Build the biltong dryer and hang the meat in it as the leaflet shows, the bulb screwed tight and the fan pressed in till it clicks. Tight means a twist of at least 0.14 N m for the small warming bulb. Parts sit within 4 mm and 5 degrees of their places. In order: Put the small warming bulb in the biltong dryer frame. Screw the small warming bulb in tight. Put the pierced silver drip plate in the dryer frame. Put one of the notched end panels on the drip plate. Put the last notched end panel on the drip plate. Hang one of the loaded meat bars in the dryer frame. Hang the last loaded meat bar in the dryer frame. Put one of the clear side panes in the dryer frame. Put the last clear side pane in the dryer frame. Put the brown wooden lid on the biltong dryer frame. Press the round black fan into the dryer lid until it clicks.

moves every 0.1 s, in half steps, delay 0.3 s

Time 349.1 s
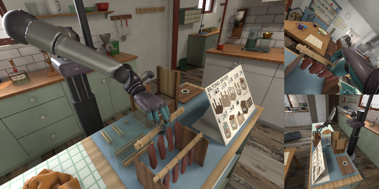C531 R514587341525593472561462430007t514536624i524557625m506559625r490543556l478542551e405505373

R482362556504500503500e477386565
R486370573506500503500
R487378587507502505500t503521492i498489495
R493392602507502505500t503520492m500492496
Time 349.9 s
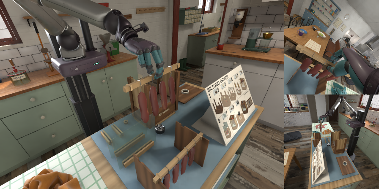C531 R509546357523594474561466428007t514536624i524557625m506559625r490543556l478542551e398470392

R515446638509502508500t504525489i498487495
R518454641509502508500
R520460643509502508500
R522470646509504508500
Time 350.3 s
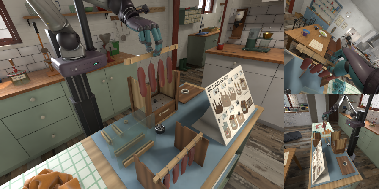C531 R510535374519596478561471426007t514536624i524557625m506558625r490543556l478542551e399460402

R522482644509504508500
R520502641509502506500t504523490i496488495
R517528637509502506500
R510562617
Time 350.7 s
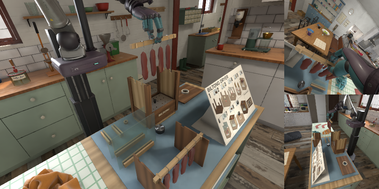C531 R514527399515597482561477424006t514536624i525557625m507559625r490543556l478542551e405455410

R503594592506502503500e584528496
R497620562t504525489i498487494m498489495
R493634539i498486495
R490642521t505526489
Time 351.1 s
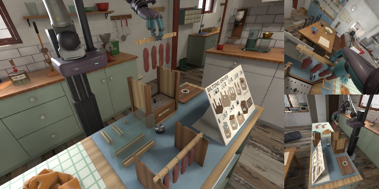C531 R517530421511598487560483422006t514536624i523557625m507559625r490543556l478542551e415455414

R492642513500498500500t505527488
R491632507i497486494e575564476
R493614505t504525489e568564479
R494588501
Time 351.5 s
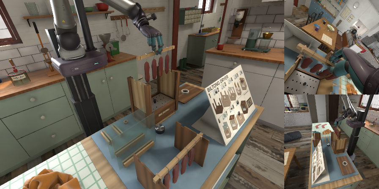C531 R517548428510599488560484421006t514536624i524557625m505559625r490543556l478542551e428461412

R496562501t504524490i498487495m500491496
R496536501
R496516501
hold
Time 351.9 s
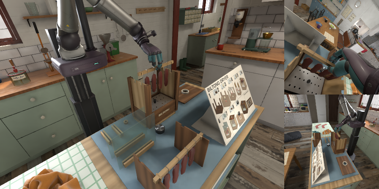C531 R516570429510599488560484422006t514536624i523557625m505558624r490543556l478542551e439470408

R496500499
Rt504523491i497488495
hold
Rt504522491
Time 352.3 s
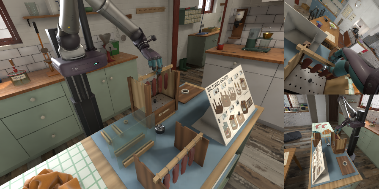C531 R516575430510599488560484422006t514536624i524557625m506558625r490543556l478542551e442473408

hold
hold
hold
Rt504524490
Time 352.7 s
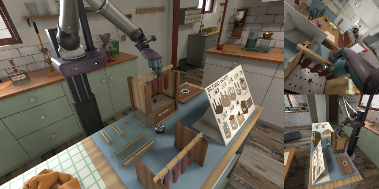C531 R516575429510599488560484422007t514536624i524557625m506558625r490543556l478542551e442473408

R496496499
R494496499
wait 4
R498500500
R498504500498500502500
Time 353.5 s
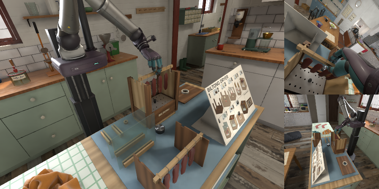C531 R516575429510599488560484422006t514536624i524557625m506558625r490543556l478542551e442473407

R500508500
R500510500
R500508500498500502500
R498508500
R498506500
R498508500
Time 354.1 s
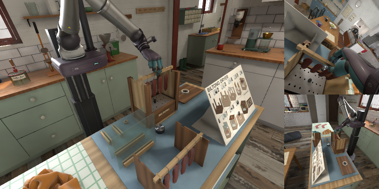C531 R516576429509599487560484422006t514536624i524557625m506558625r490543556l478542551e443474408

R498508500
R496510499
R496508499
R496506499
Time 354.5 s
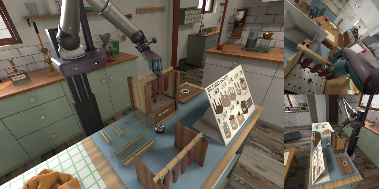C531 R517578429509599486561484422006t514536624i524557625m506558625r490543556l478542551e444475408

hold
hold
hold
hold
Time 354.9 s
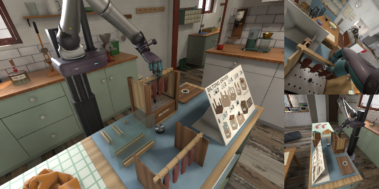C531 R517579429509599486561484422006t514536624i524557625m506558625r490543556l478542551e445476408

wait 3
R498502502
R498506502
R498512502
R498514502
R496514501
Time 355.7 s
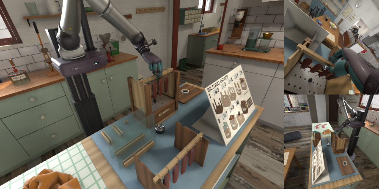C531 R517580429509599486561484422006t514536624i524557625m506558625r490543556l478542551e445476408

R496510501
R496506501
hold
hold
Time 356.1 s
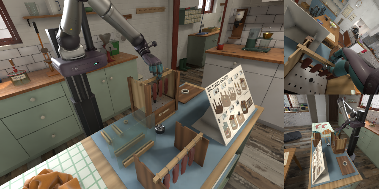C531 R517582429509599486561484422006t514536624i524557625m506558625r490543556l478542551e447478408

R498502500t502518493i498491496m500493497
Rt501506498i500497499m500498499
Rt500499500i500501500m500501500
R496502499t500497500i500503500m500503500
Rt500495500i500505500m500505500
Rt501485500i501516500m500515500r500499504l500498504
Ri500513500m500511500r500499503l500499503
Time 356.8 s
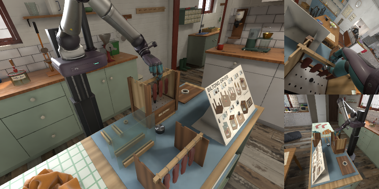C531 R517583429509599486561484422009t514535624i524559625m506560625r490543556l478542551e447478408

Rt501491500r500498507l501498506
Rr500499504l501499504
Rl500500503
Rr500500502l500500502
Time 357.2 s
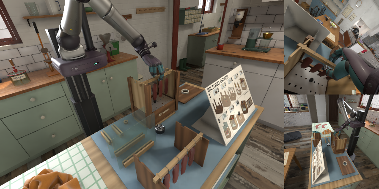C531 R517583429509599486561484422036t515521624i524572625m506572625r490542559l478540554e447479408

Rr500500502
R496496499r500500502
R496480499r500500502l501500501
R497464493
R500452465498500500500e461474489
R504452430496500497500
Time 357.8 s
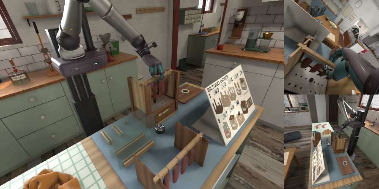C531 R517583429509599486561484422037t515520624i524573625m506572625r490541564l478539559e447478408

R506466393497500495500
R508482371495498495500
R508494357495498495500t500504500
R509502353493496495500e453510455
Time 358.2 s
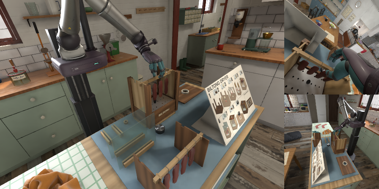C531 R517577425509599485560483422037t515520624i524573625m506572625r490541565l479539559e443475406

R509504355493498493500e455516454
R507506355493498493500e459522454
R507508355493498493500e464526459
R507508353493498493500e468528460
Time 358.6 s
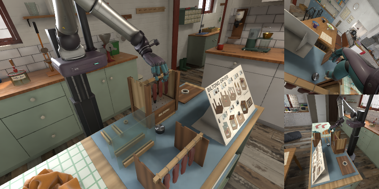C531 R519575404511598483561480423037t515520624i524573625m506572625r490541566l479539559e434474401

R509510355493498493500e472532461
R509510355493498493500e476538461
R509514355493498493500e480542462
R509516355493498493500e484548463
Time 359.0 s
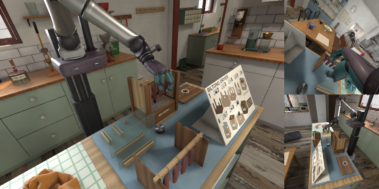C531 R521577381515597480561475425037t515521624i524573625m506572625r490541566l479539559e428477394

R508520357493496493500e490554462
R508528357e494562462
R507540363493498495500
R508554371493498493500
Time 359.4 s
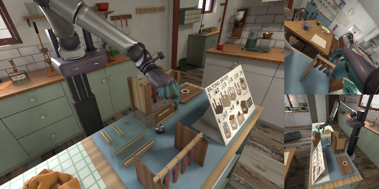C531 R524579358518596477561471426037t515521624i524573625m506572625r490541566l479539559e425483388

R506576393493498493500
R504590419493498493500
R500590451e503602470
R500574476
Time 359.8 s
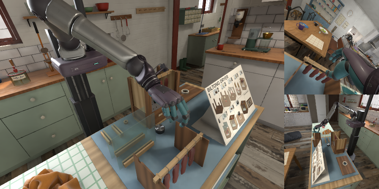C531 R525584339521595475561467428037t515521624i524573625m506572625r490541566l479539559e425493382

R499546492
hold
hold
hold
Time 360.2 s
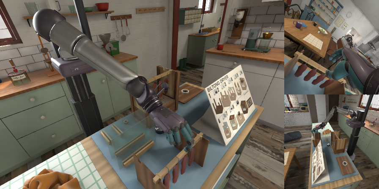C531 R526598326524593472561463430037t515521624i524573625m506572625r490541566l479539559e425508378

hold
hold
hold
R500498502
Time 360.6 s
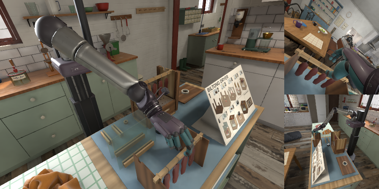C531 R527601325524593472561463430037t515521624i524573625m506572625r490541566l479539559e425511377

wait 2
R499510504t500505500i500495500m501496500
R499520504
R499532504
R500534502t500504500i500495500m500496500
R498530502t500504500m500496501
R498522502t500504500i500495500m500496500
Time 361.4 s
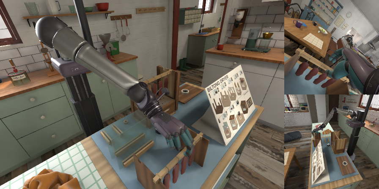C531 R527602326524593472561463430030t515524624i524570625m506570625r490541566l479539559e426512377

Rt499504500i500495500m500495500
Rt499504500i500495500m500495500
Rt500504500i500495500m500495500
R498500502t500505500i500500499m500495500
